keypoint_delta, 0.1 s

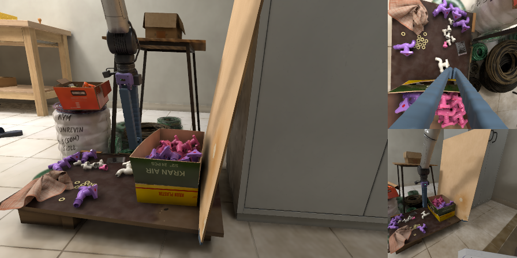R -238 332 858, 2 98 19, 13 -19 97, 0. Camera 560, 1 29 96, 100 -4 0

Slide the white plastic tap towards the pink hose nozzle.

R512527500501501498501498507
